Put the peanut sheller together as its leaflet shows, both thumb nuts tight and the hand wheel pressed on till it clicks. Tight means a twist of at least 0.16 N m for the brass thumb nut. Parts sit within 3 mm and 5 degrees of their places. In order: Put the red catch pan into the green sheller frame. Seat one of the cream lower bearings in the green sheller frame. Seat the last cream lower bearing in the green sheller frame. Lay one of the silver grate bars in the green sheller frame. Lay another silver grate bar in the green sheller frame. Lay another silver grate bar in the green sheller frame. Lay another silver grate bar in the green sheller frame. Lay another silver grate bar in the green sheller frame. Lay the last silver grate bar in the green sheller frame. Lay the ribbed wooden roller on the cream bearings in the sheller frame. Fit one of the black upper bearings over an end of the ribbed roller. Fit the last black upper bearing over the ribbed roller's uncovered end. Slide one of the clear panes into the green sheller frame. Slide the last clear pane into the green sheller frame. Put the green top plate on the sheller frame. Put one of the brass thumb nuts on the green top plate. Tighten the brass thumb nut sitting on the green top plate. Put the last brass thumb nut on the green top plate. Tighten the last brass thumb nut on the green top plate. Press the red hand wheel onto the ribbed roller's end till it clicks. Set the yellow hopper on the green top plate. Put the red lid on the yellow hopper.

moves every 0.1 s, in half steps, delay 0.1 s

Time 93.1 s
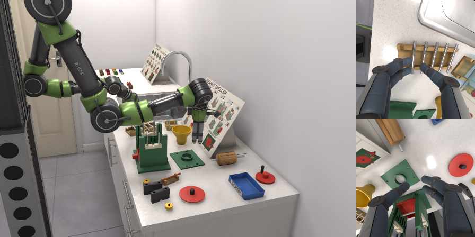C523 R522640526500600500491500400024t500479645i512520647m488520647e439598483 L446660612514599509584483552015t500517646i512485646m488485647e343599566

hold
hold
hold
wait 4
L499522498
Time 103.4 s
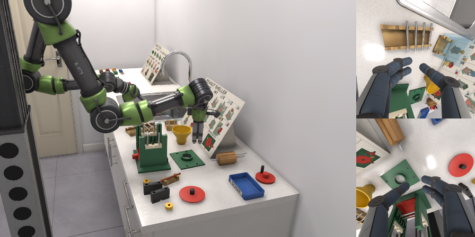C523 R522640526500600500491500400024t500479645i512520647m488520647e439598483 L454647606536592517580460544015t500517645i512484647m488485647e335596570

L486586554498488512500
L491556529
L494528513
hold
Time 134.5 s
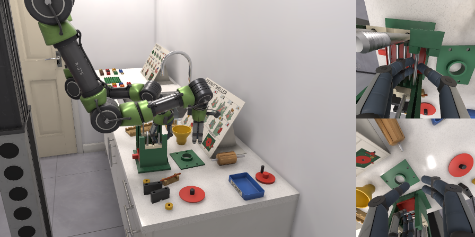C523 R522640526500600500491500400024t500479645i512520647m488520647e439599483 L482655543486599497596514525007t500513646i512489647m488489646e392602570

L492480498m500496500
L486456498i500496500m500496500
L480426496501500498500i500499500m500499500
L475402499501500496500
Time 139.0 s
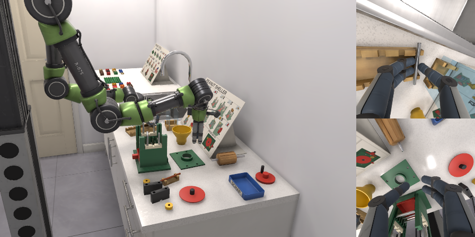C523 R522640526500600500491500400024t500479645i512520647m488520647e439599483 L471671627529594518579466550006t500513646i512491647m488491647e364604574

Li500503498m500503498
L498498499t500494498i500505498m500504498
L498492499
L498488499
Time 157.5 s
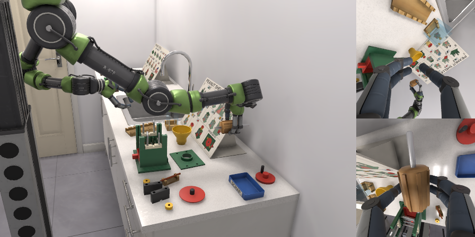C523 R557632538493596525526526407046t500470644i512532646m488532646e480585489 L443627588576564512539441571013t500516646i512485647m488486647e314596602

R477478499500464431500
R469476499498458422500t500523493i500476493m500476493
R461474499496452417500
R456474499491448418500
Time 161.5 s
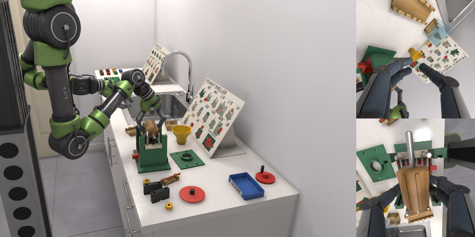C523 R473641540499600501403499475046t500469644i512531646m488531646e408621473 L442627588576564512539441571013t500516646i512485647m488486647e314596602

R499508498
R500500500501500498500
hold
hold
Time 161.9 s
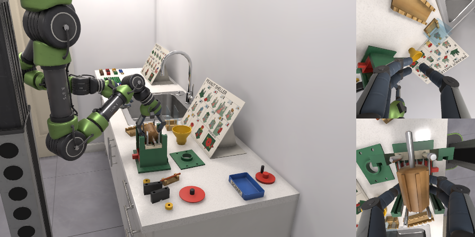C523 R473643540499600501403500475046t500469644i512531646m488531646e408621472 L442627588576564512539441571013t500516646i512485647m488486647e314596602

R499498498
hold
hold
R499498496
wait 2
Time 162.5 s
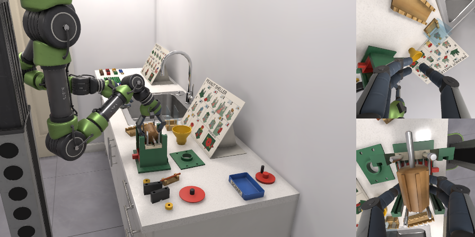C523 R473643540500600501403500475046t500469644i512531646m488531646e408621472 L442627588576564512539441571013t500516646i512485647m488486647e314596602

hold
R500508500499500502500
R499516502497502503500
R499522502496502505500
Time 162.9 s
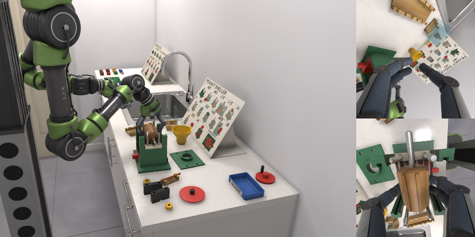C523 R473644540499600500403499475046t500469644i512531646m488531646e408621472 L442627588576564512539441571013t500516646i512485647m488486647e314596602

R499522502
R500518500
R500514500
R499508498
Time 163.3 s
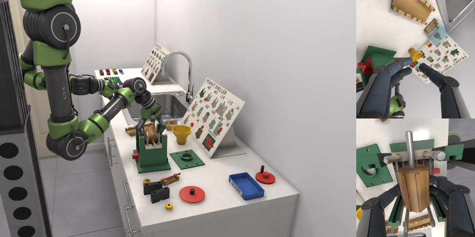C523 R473647541497600499403497476046t500469644i512531646m488531646e408621473 L442627588576564512539441571013t500516646i512485647m488486647e314596602

hold
hold
hold
R500500500t500518496i500483496m500483496
Rt500506499i500494499m500494499
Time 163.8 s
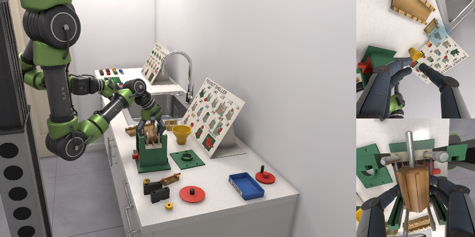C523 R473648541497600499403497476046t500469644i512531646m488531646e408621472 L442627588576564512539441571013t500516646i512485647m488486647e314596602

Rt500499500i500501500m500501500
Rt500498500i500502500m500502500
R499498498t500498500i500503500m500503500
R499494498t500497500i500504500m500504500
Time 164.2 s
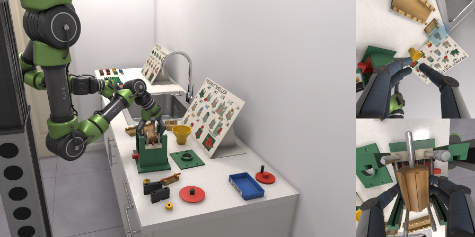C523 R473649541497600499403497476051t500466645i512534646m488534646e408621472 L442627588576564512539441571013t500516646i512485647m488486647e314596602

R499478498t500495500i500505500m500505500
R499458498
R501444498
R499442498
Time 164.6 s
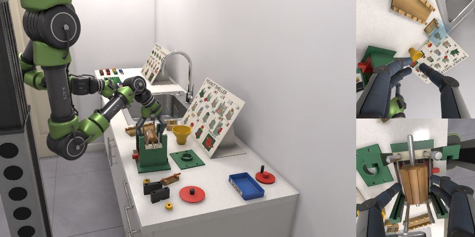C523 R473643541497600499403497476060t500461645i512538646m488538646e409621474 L442627588576564512539441571013t500516646i512485647m488486647e314596602

R499458498t500499500
Rt500499501
hold
hold
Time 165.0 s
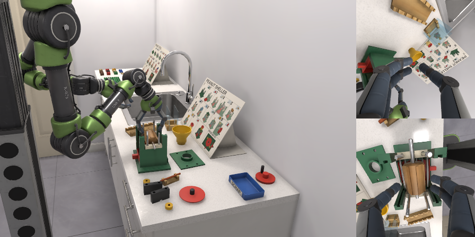C523 R473638541497600499403497476061t500460645i512538646m488538646e410621476 L442627588576564512539441571013t500516646i512485647m488486647e314596602

hold
R505496497512520508500t500504500i500496500m500496500
R511494497524542516500t500512500i500488500m500488500
R526492495535564523500t500512500
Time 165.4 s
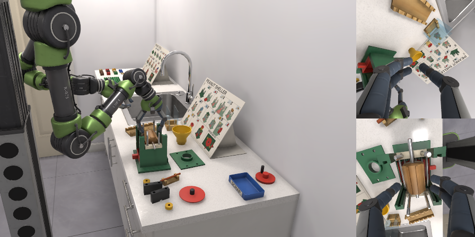C523 R473638541494600505401495485054t500464646i512534646m488534646e411621476 L442627588576564512539441571013t500516646i512485647m488486647e314596602

R537494495540576527500t500512500i500488500m500488500
R550496494541584529500t500503499i500498500m500498500
R558498495543586530500t500512496i500492498m500491498
R564502494541588529500t500502500i500499500m500499500
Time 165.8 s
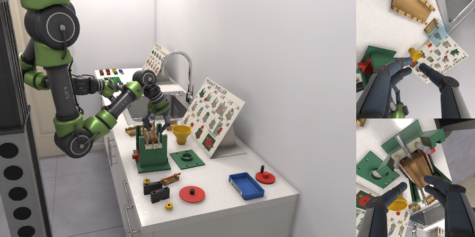C523 R481637541487594533406478526033t500475645i512525646m488525646e413620477 L442627588576564512539441571013t500516646i512485647m488486647e314596602

R567506493539588531500t500510498i500493499m500493499
R567508491539588531500t500498502i500500501m500499501
R566508489537590530500t500505499i500496499m500495499
R565510486537590530500t500496502i500501501m500501501
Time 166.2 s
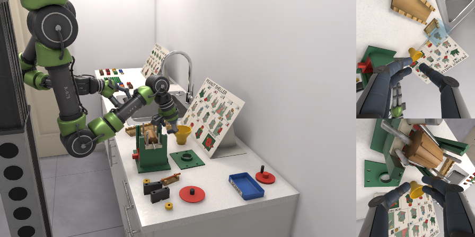C523 R492638541494581558435453559024t500480645i512521646m488520646e416620478 L442627588576564512539441571013t500516646i512485647m488486647e314596602

R562512483534590531500t500497501
R557512478534590531500
R550512473534590531500
R541516467532590531500
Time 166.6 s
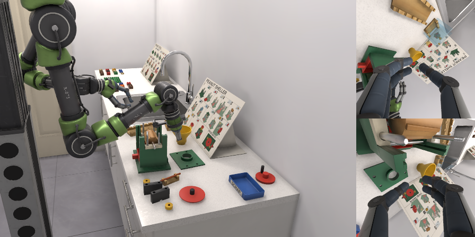C523 R502640538515569571480432570027t500477645i512522646m488521647e417620477 L443627588576564512539441571013t500516646i512485647m488486647e314596602

R532516462532590533500
R522518454530592532500
R511516449530592532500
R499518441529592534500
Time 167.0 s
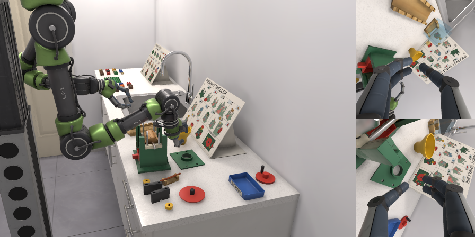C523 R507642531540561569527421555027t500477645i512522647m488521647e413620475 L443627588576564512539441571013t500516646i512485647m488486647e314596602

R490518436529592534500
R479518431527592535500
R470518428526590537500
R459518423524590539500
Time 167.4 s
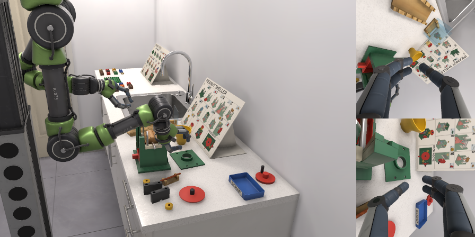C523 R506645522558561554559423523027t500477645i512522647m488521647e406621472 L442627588576564512539441571013t500516646i512485647m488486647e314596602

R452518418523590540500
R444520416523590542500
R440518415523590542500
R438518416520590544500
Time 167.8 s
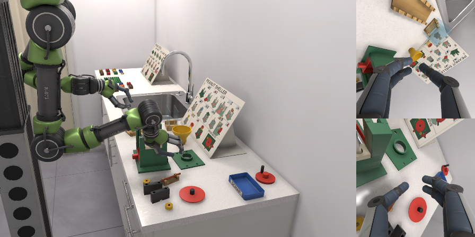C523 R497649506565571528576442472027t500477645i512522647m488521647e392619470 L442627588576564512539441571013t500516646i512485647m488486647e314596602

R437518418520588546500
R438518423520588546500
R439518425519588548500
R444518431518586549500
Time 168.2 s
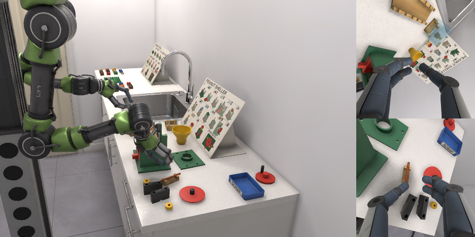C523 R488652494555583509566463435027t500477645i512522647m488521647e386618471 L442627588576564512539441571013t500516646i512485647m488486647e314596602

R450518439520582552500
R462518453518572551500
R476516468515558548500
R489512482508536536500
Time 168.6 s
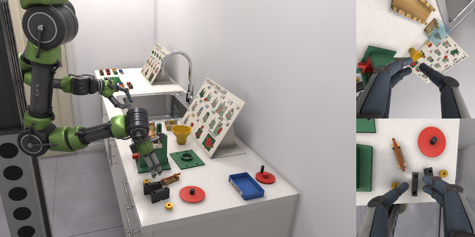C523 R479655484527596498534489407027t500477645i512522647m488521647e386618475 L442627588576564512539441571013t500516646i512485647m488486647e314596602

hold
hold
hold
R498498499
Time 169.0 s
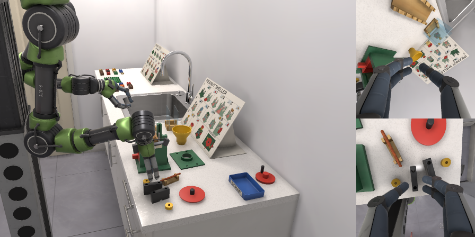C523 R478656483518598498527493404027t500477645i512522647m488521647e389619475 L442627588576564512539441571013t500516646i512485647m488486647e314596602

hold
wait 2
R502500501
hold
hold
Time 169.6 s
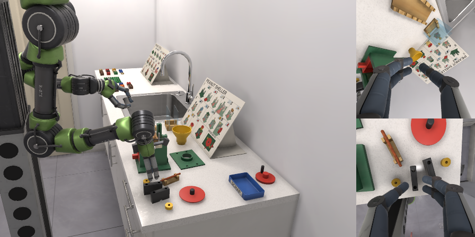C523 R478656483518598498528493404027t500477645i512522647m488521647e389619475 L442627588576564512539441571013t500516646i512485647m488486647e314596602

hold
R500516500
R500532500
R502548501500502500500
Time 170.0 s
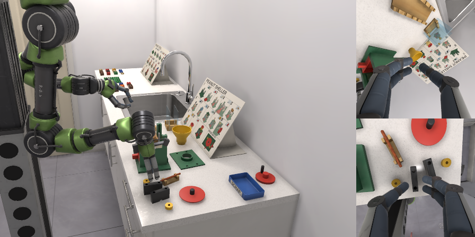C523 R479658483518598498527493404027t500477645i512522647m488521647e389619475 L442627588576564512539441571013t500516646i512485647m488486647e314596602

R502552501
R500548500
R500538500
R498524499
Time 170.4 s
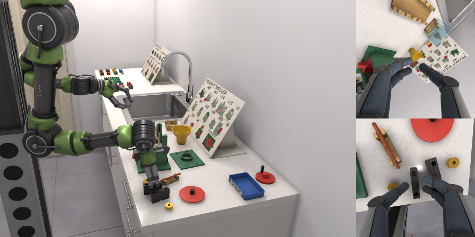C523 R479666483518598498527493404027t500477645i512522647m488521647e388618475 L442627588576564512539441571013t500516646i512485647m488486647e314596602

hold
hold
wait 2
Rt500505500i500495500m500495500
hold
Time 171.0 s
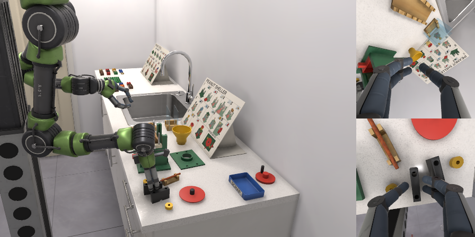C523 R479668483518598498527493404027t500477645i512522647m488521647e388618475 L442627588576564512539441571013t500516646i512485647m488486647e314596602

Rt500505500i500495500m500495500
Rt500505500i500495500m500495500
R500500500t500505500i500495500m500495500
Rt500505500i500495500m500495500
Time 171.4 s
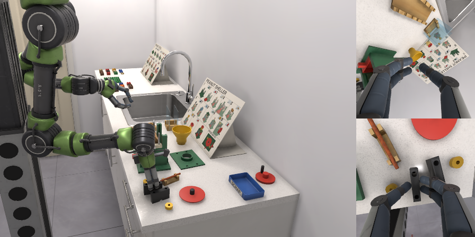C523 R479667483518598498527493404015t500484646i512516647m488515647e388618475 L442627588576564512539441571013t500516646i512485647m488486647e314596602

Rt500501499i500499499m500499499
Rt500510495i500492496m500492496
Rt500520490i500485493m500484493
R500496500502500499500t500526486i500480491m500480491
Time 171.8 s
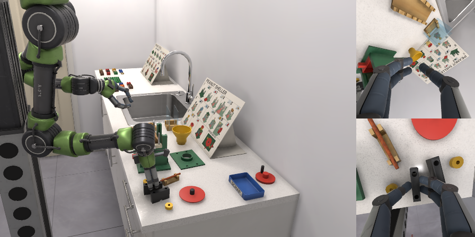C523 R479668483518598498527493404012t500485645i512514646m488514646e388618475 L442627588576564512539441571013t500516646i512485647m488486647e314596602

R500472500504500493500t500524487m500480491
R504444501508500488500t500523488
R517408505515500479500
R531384514518500474500
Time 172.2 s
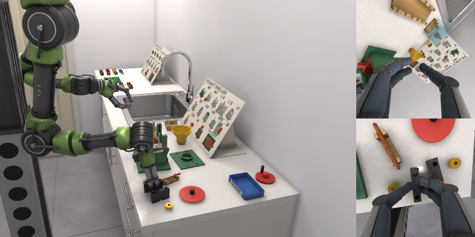C523 R479662483522597501526495404010t500487644i512514646m488514646e387618476 L442627588576564512539441571013t500516646i512485647m488486647e314596602

R538370532518500474500
R538368553515500477500
R528376581511500485500
R512390606507502490500
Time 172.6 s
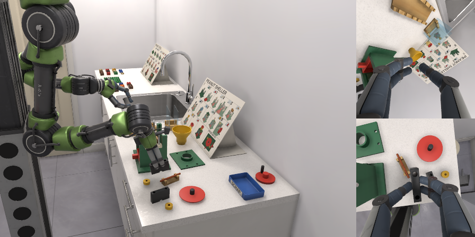C523 R486641490536593510526500403010t500487644i512514646m488514646e390619474 L442627588576564512539441571013t500516646i512485647m488486647e314596602

R491406625503502497500
R475422637500502500500
R465436644497500503500
R457446648496500507500
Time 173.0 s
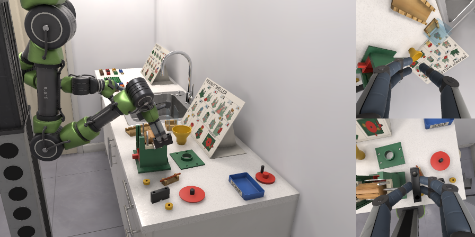C523 R485626510538592510525500403010t500487644i512514646m488514646e398620470 L442627588576564512539441571013t500516646i512485647m488486647e314596602

R453456649495502509500
R448466649494502513500
R445478648491502516500
R444490642488502519500
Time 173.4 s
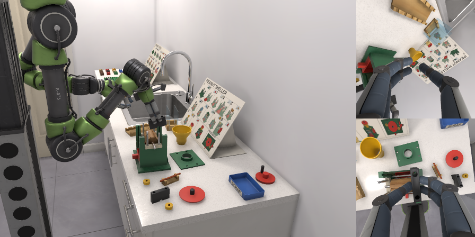C523 R477619534533594506524497403010t500487644i512514646m488514646e411621475 L442627588576564512539441571013t500516646i512485647m488486647e314596602

R453508620485504523500
R465524588484504524500
R480524552
hold
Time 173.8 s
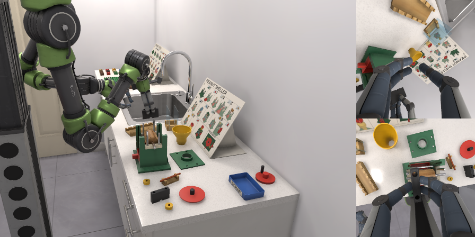C523 R470621553521598496523492403010t500487644i512514646m488514646e420619487 L442627589576564512539441571013t500516646i512485647m488486647e314596602

R496504505499500504500
R497500497
hold
hold
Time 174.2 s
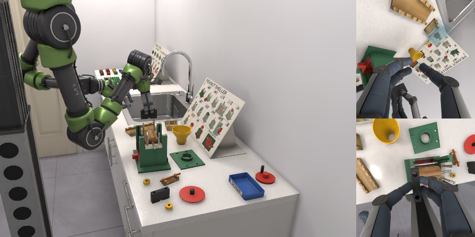C523 R469622555519598495523491403010t500487644i512514646m488514646e420619488 L442627588576564512539441571013t500516646i512485647m488486647e314596602

hold
R500502500500498500500
R500506500
R501510498t500522489i500480491m500479490
